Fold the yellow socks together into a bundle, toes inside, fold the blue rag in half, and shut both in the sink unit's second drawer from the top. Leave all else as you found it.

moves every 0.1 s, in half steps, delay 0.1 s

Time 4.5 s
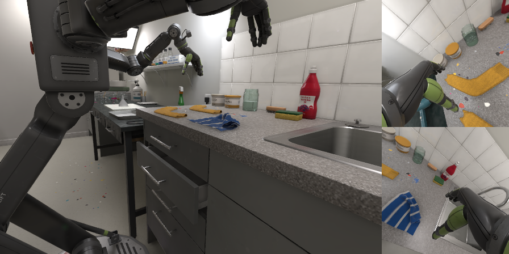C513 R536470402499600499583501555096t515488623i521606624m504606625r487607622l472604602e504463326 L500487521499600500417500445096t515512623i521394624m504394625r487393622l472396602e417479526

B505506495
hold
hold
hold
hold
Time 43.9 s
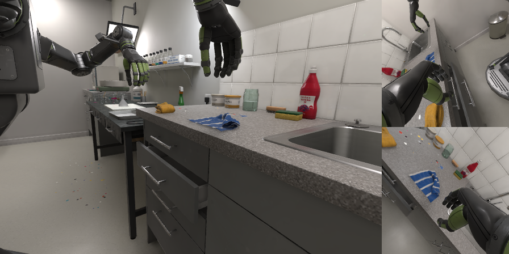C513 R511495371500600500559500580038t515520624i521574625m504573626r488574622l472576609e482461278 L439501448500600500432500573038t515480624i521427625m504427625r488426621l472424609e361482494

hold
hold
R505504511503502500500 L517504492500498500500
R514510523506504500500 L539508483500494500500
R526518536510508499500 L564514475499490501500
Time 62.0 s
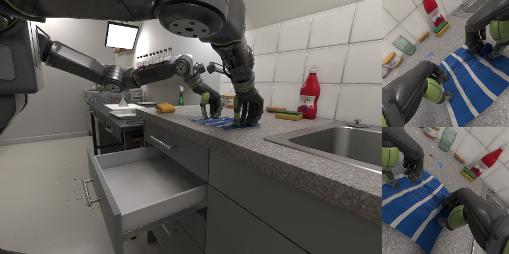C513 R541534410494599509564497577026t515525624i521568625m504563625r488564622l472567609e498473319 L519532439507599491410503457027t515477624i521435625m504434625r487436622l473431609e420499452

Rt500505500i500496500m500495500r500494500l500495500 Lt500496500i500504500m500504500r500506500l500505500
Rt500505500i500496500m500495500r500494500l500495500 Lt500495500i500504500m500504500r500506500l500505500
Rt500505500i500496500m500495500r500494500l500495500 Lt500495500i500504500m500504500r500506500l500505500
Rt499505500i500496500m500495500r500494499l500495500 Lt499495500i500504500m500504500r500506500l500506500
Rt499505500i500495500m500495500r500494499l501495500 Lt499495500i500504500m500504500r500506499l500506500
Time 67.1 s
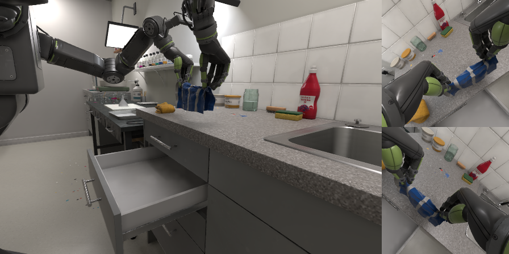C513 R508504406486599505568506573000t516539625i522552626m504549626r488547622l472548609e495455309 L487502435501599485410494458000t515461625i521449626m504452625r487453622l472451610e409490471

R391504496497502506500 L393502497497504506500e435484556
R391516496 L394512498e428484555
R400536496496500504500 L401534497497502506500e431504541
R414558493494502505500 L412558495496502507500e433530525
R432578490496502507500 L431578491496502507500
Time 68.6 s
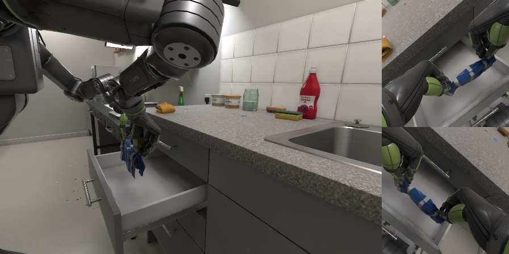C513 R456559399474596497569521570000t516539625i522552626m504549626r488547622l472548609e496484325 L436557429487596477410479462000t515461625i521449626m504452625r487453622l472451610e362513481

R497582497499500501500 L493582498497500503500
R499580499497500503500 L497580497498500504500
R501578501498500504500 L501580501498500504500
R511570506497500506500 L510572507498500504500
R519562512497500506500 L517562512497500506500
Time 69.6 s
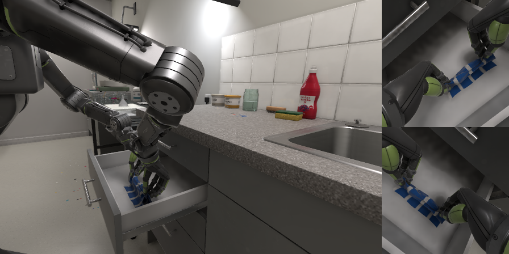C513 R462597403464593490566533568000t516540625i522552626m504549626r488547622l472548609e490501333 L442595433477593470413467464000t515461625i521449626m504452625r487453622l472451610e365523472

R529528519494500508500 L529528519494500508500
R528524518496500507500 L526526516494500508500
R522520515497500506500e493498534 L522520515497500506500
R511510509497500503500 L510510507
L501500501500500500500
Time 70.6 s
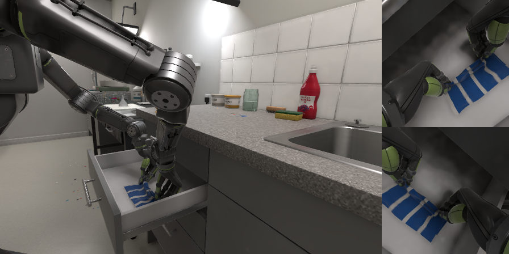C513 R470605409457589485563542566000t516540625i521552626m504549626r488547622l472549609e488501344 L450603439470589465416459466000t515461625i521449626m504452625r487453622l472451610e375524468

R504498502507500490500t500489499i500513500m500516499r499522502l499518501 L503498503512500483500t500515499i500482500m500480501r500478501l499476500
R507500504509500486500t499486500i500516501m500515500r500516501l500513500 L506500503515500478500t500518500i500481500m501484500r500484500l500483500
R508500506512500483500i500510500m500511500r500510499l501507499 L510498505516500474500i500485498m500488499r501492499l501491499e477508499
R511498506512500483500i500503499m500504500r501504499l501504499 L510498507516500474500i500493498r500494499l501496499
R514500506510502485500t500499500i500499499r501501499 L514500509518500475500t500502500i500498499m500496500l501497499
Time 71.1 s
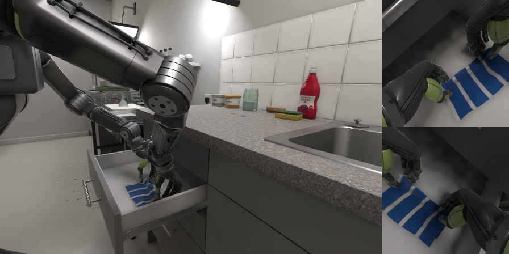C513 R472606410466594492566530569023t515528624i521567626m504565625r487566622l472566610e488503341 L452604440486596476410477462029t515476625i521431626m504432625r487432622l472429610e369526468

R517500512509502486500 L517500509518500475500
R515496510506500492500 L515496510513500479500r500499500
R514486509503500494500 L511488509510500485500
R506470503500500500500 L504470502503500494500
R494458497498500504500 L497456497497500503500
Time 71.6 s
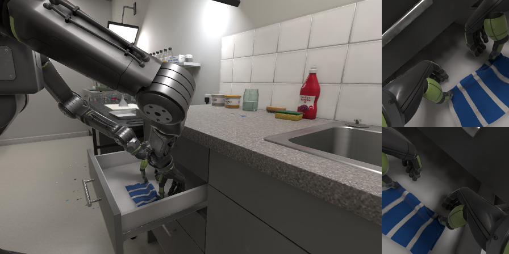C513 R477605413476597498569519570024t515527624i521566625m504566625r488567621l472568609e487506339 L457603444505599489408501461035t515478624i521429625m504428625r487428622l473426609e365529465

R492458494497500506500 L494456497496500507500
R493466496 L494466497497500506500
R494480497499498501500 L496480496
R497492497
hold
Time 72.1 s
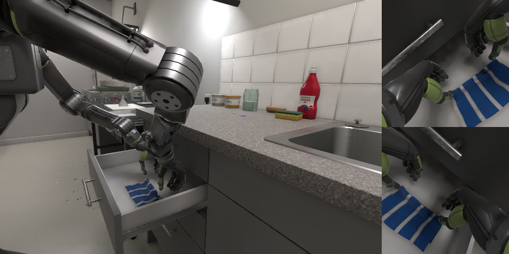C513 R476596412473596497568522570024t515527624i521566625m504566625r488567621l472568609e490500337 L456594443502599487408497461035t515478625i521429625m504428625r487428622l473426609e364526469

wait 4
R501498499 L501498499
hold
hold
hold
R486480491501500499500 L486480491t500504500i500496500m500496500r500496500l500496500
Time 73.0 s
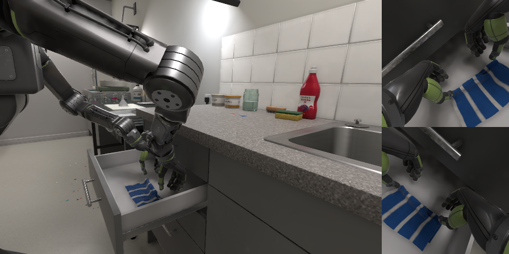C513 R476596412473596496568522570024t515527624i521566625m504566625r488567621l472568609e490499337 L456594443502599487408497461035t515478625i521429625m504428625r487428622l473426609e364526469

R474458481503500494500 L474460484501500499500e481488515
R463436472506500489500 L461436476503502497500e474480522
R456424462506500489500 L453418473504506499500
R466420455503498489500 L454410480503516503500
R482424451497496489500 L463410493504526507500
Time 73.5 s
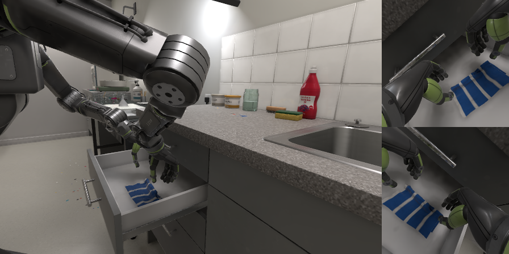C513 R469584407479598500569515570024t515527624i521566625m504566625r488567621l472568609e493496329 L449582438503599489407499463042t515482624i521425625m504424625r487424622l473422609e358523473

R496436455495494491500 L474418505507532510500
R505446459493494493500e512454472 L483426511505534511500
R510452458492494494500 L487430512505534511500
R510452458492494494500 L485430514507534510500
R510456461495496494500 L488430514508534509500
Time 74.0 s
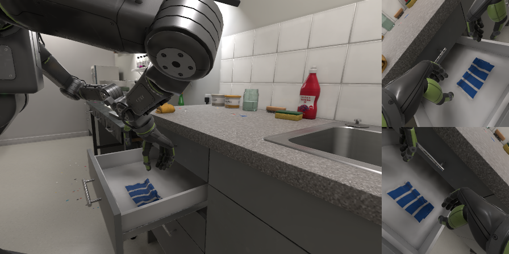C513 R469567395488599495567512573024t515527624i521566625m504566625r488567621l472568609e496485319 L441560439492600494401492490042t515482624i521425625m504424625r487424622l473422609e358509483

R509460466496496493500 L491428517507534507500
R511468471499494493500 L497426520503536506500
R511474473500494494500 L499424523501536504500
R513478476504494496500 L502422523503536503500
R513482479506494495500 L504422524503536503500
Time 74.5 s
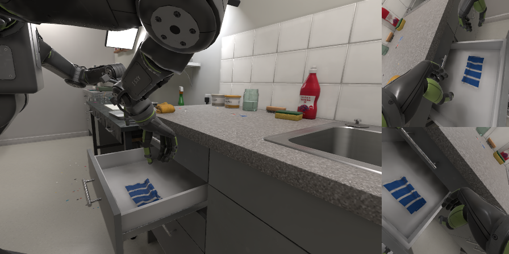C513 R472558386494600492564510576024t515527624i521566625m504566625r488567621l472568609e496478310 L439541445486599503403486522042t515482624i521425625m504424625r487424622l473422609e359495490

R515484481506494495500 L505422526500536503500
R512484481504494496500 L505422526500536503500e515458510
R510484482504494496500 L508428526500536503500e521462508
R509484483504496496500 L513436526503536503500
R509488486506496497500 L525450529504536504500
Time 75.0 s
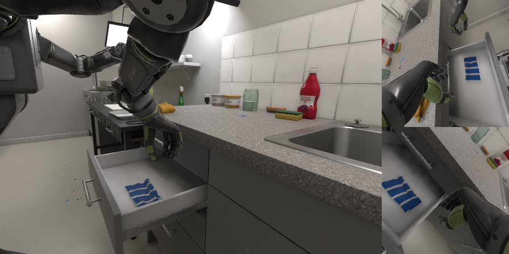C513 R476553381498600497560503580024t515527624i521566625m504566625r488567621l472568609e493475299 L441521452486599509416483552042t515482624i521425625m504424625r487424622l473422609e362484493

R507492490 L533464532505536506500
R504494493501498499500 L543482534505534506500
L553496535507534507500
L556504536508534506500
L558506536510534505500
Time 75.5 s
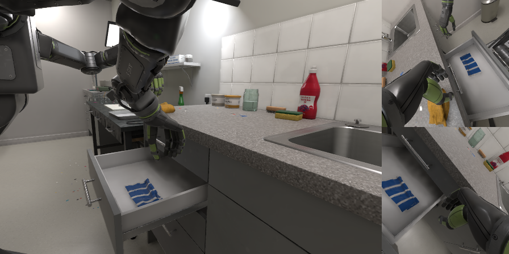C513 R478552379500600500558500581024t515527624i521566625m504566625r488567621l472568609e491473293 L453513463485597519442476578042t515482624i521425625m504424625r487424622l473422609e381480490

L557510537511534506500
L554516534510534505500
L537538525507524502500
L519558515506514500500
L505558506
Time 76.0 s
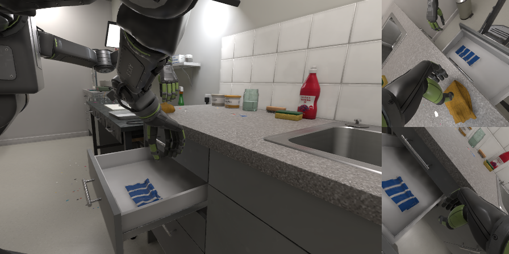C513 R478552379500600500558500581024t515527624i521566625m504566625r488567621l472568609e491473293 L466518471487595529465468588042t515482624i521425625m504424625r487424622l473422609e395479484

L499548501
L497536500
L497524500
L497512500
hold
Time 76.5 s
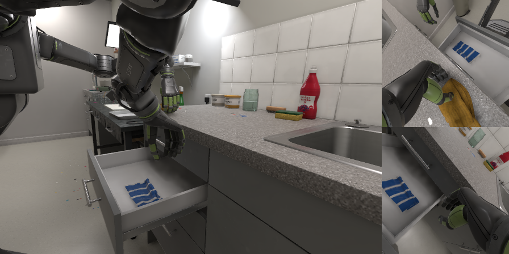C513 R478552379500600500558500581024t515527624i521566625m504566625r488567621l472568609e491473293 L467530472488594531467467588042t515482624i521425625m504424625r487424622l473422609e395485483

hold
hold
Lt501500500
Li500498501
hold
R496498501
Lt500499500
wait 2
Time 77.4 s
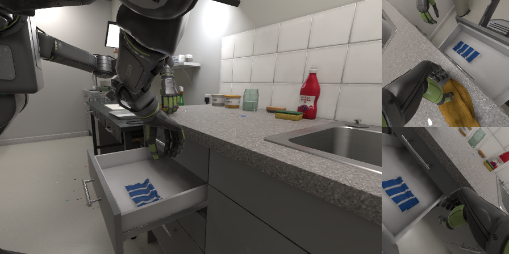C513 R478552379500600500558500581024t515527624i521566625m504566625r488567621l472568609e491473294 L468530472488595530467468589042t515482624i521425625m504424625r487424622l473422609e395485483

Li500497500
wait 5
Li500497501
hold
hold
Li500496500
L499502501t500500499
hold
hold
L497502503t500496500i500503500m500505500r500505500l500505500
L494504505t500496501i500504500
L494506508m500505500r500505500l500505500
L494504508t500496500i500504500m500505500r500505500l500505500
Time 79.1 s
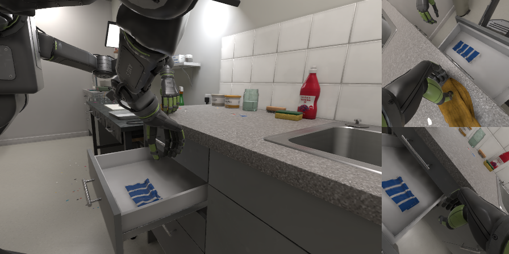C513 R478552379500600500558500581024t515527624i521566625m504566625r488567621l472568609e491473294 L467531473488595530467468589035t515479624i521428625m504429625r487428622l473427609e395485483

L493504510t500496500i500504500m500505500r500505500l500505500
L493504510t500496500m500505500r500505500l500505500e496494504
L494504508t500496500i500503500m500505500r500505500l500505500
L494504508t500496500i500503501m500505500r500505500l500505500
L494502508t500496500m500505500r500505500l500505500
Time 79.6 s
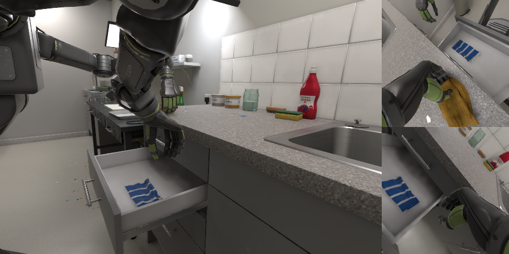C513 R478552379500600500558500581024t515527624i521566625m504566625r488567621l472568609e491474294 L467531475488595531467467588024t515474624i521434625m504436625r487435622l473434609e394484484

L493500510t500496500i500503500m500505500r500505500l500505500
R499498501 L493500510t500496500i500505500m500505500r500505500l500505500
L494498508t500496500i500506500m500506500r500505500l500505500
L494496505t500496500m500506500r500505500l500505500
L494492503t500495500i500506500m500506499r500505500l500505500
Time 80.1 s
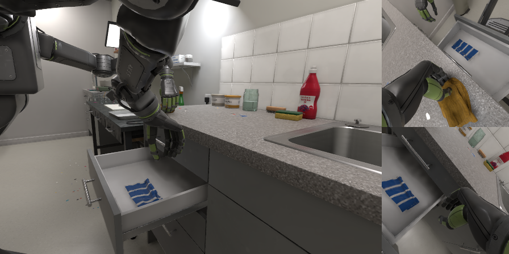C513 R478552379500600500558500581024t515527624i521566625m504566625r488567621l472568609e491474294 L466531476488594531467467588012t515469624i521440626m504443626r487443622l473442609e394484484

L496480504t500495500i500506500m500507499r500505500l500505500
L494466505t500494500i500506500m500507499r500506500l500505500
L494452505t499493499i500507499r500506500l500505500
L491442503503498500500t499492499i500507499m500506499l500504500
L489438500507496502500t499496499i500508498
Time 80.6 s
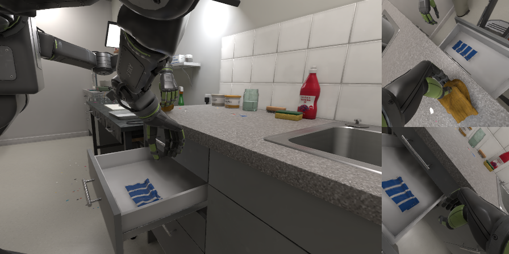C513 R478552379500600500558500581024t515527624i521566625m504566625r488567621l472568609e491474294 L465523478488594531466467588004t515466625i521446626m504449627r487451622l473449609e393481485

L483436497510492505500t500492498i499505498m500504498
L480436494514490506500t501483495i499508497m501506497
L478438494515488508500t502476492i498511496m501507496
L480450494514490506500t502474491i499512495m501508496
L486466497510494505500
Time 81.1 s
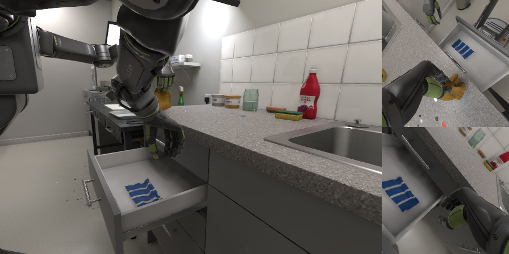C513 R478552379500600500558500581024t515527624i521566625m504566625r488567621l472568609e491474294 L461506477481590540461456581002t515466626i521448626m504450627r487453622l473451609e393473486

L493482498i499512495
hold
hold
hold
hold
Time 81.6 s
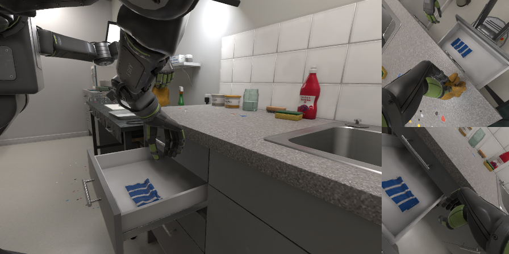C513 R478552379500600500558500581024t515527624i521566625m504566625r488567621l472568609e491474294 L460503477479588542461453579001t516465626i522447626m504449627r487453622l473451609e393470486

hold
hold
hold
hold
hold
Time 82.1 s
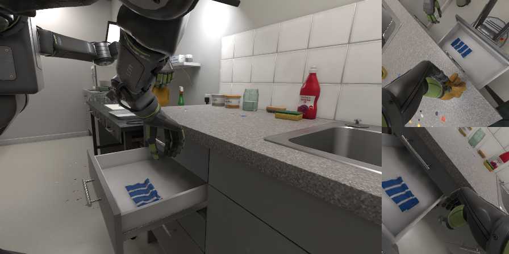C513 R478552379500600500558500581024t515527624i521566625m504566625r488567621l472568609e491474294 L460503477479588542461453579001t516465626i522447626m504449627r487453622l473451609e393470486

hold
hold
hold
hold
hold
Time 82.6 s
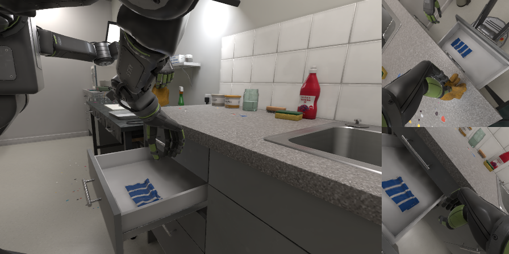C513 R478552379500600500558500581024t515527624i521566625m504566625r488567621l472568609e491474294 L460503477479588542461453579001t516465626i522447626m504449627r487453622l473451609e393470486

hold
hold
hold
hold
hold
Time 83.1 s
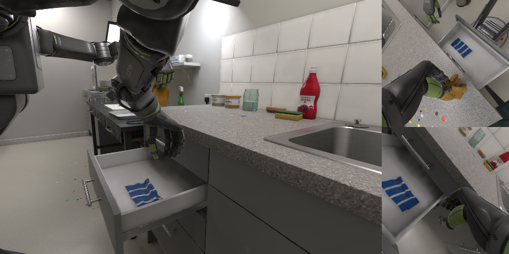C513 R478552379500600500558500581024t515527624i521566625m504566625r488567621l472568609e491474294 L460503477479588542461453579001t516465626i522447626m504449627r487453622l473451609e393470486

hold
hold
hold
hold
hold
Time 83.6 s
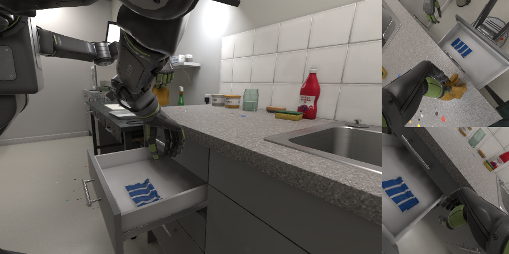C513 R478552379500600500558500581024t515527624i521566625m504566625r488567621l472568609e491474294 L460503477479588542461453579001t516465626i522447626m504449627r487453622l473451609e393470486

hold
hold
hold
hold
hold
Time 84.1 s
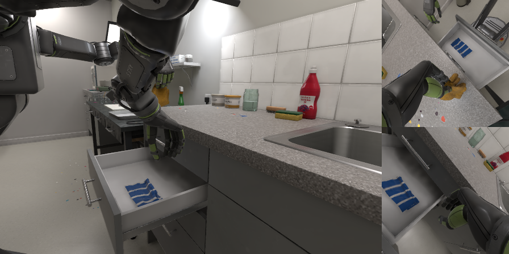C513 R478552379500600500558500581024t515527624i521566625m504566625r488567621l472568609e491474294 L460503477479588542461453579001t516465626i522447626m504449627r487453622l473451609e393470486

hold
hold
hold
hold
hold
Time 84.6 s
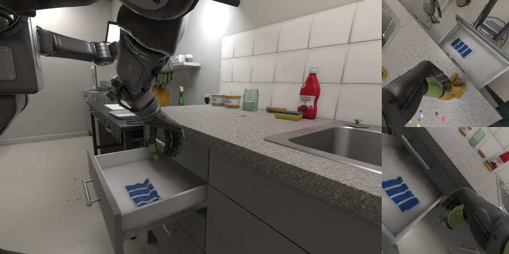C513 R478552379500600500558500581024t515527624i521566625m504566625r488567621l472568609e491474294 L460503477479588542461453579001t516465626i522447626m504449627r487453622l473451609e393470486

hold
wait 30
L476498489500494500500e481498509
L452498479501486501500e464502517
L429500468503478500500e446506524
L411502461504472502500
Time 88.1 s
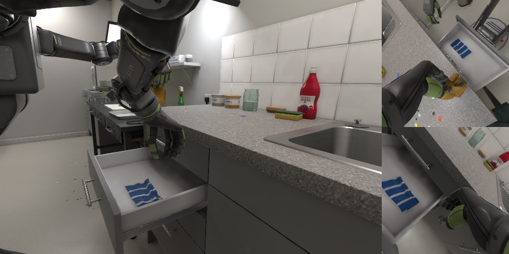C513 R478552379500600500558500581024t515527624i521566625m504566625r488567621l472568609e491473294 L455503474476588542457452577001t516465626i522448626m504449627r487453622l473451609e389470488

L402504458503470503500
L405512458503468503500
L417528465501466501500
L436548476500464503500
L455568487500462503500
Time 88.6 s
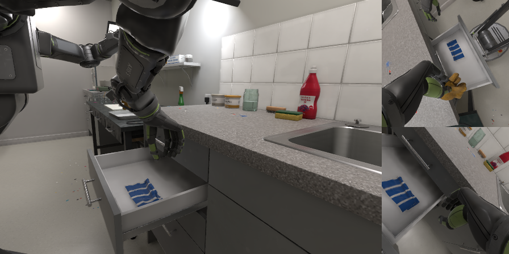C513 R478552379500600500558500581024t515527624i521566625m504566625r488567621l472568609e491473294 L431507463464586536438449560001t515465626i522448626m504449627r487453622l473451609e371473494

L472584499499462501500
L480592505500464500500e463532499
L486596508500464500500e468532498
L487598507500464500500e473534495
L488598508500464500500e473532495
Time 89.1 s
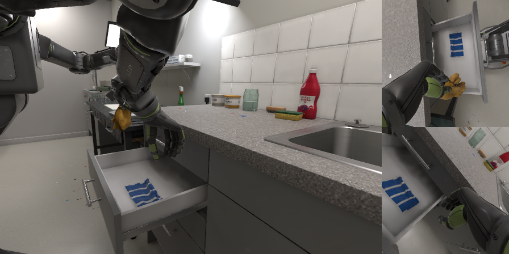C513 R478552379500600500558500581024t515527624i521566625m504566625r488567621l472568609e491474294 L423530462453586521422448536001t514465625i522448626m504449627r487453622l473451609e360482494

L488598508501466499500
L490598507501470499500
L491596503501478499500
L494590503501486499500
L496586501
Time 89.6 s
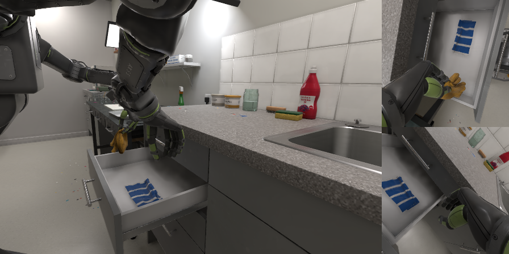C513 R478552379500600500558500581024t515527624i521566625m504566625r488567621l472568609e491473294 L420560464448585506415448510001t514465625i522448626m504449627r487453622l473451609e355493491

L499582499499498499500
L500578497
L503572497
L514562498e526526487
L523554495
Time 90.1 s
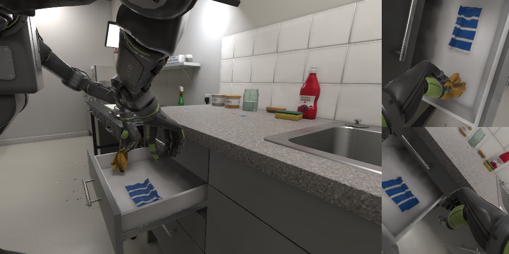C513 R478552379500600500558500581024t515527624i521566625m504566625r488567621l472568609e491473294 L420582464448586505415448509001t514465625i522448626m504449627r487453622l473451609e359502487

L531544495501500499500
L533540494
L534536495
L531536495
L528532495
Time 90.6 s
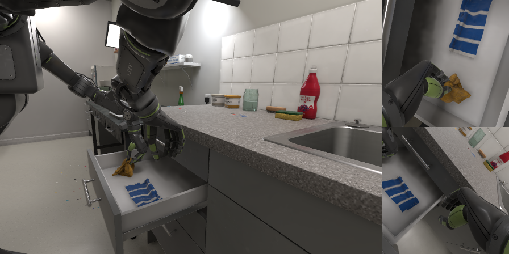C513 R478552379500600500558500581024t515527624i521566625m504566625r488567621l472568609e491473294 L429593463449586505415448509001t514465625i522448626m504449627r487453622l473451609e367508483

L526530495
L521526496
L516522496
L509512497
hold
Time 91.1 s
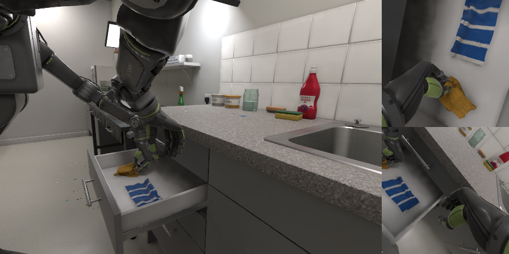C513 R478552379500600500558500581024t515527624i521566625m504566625r488567621l472568609e491473294 L435601462449586505415448509001t514465625i522448626m504449627r487453622l473451609e374513478

hold
hold
hold
L499492501t503479492i499510496m500506496r500498500l499498500
L499486501t502493496i499498499m500495498r500493500l498491501
L497474500500500497500t501508499i499485500m500486499r499482501l499479501
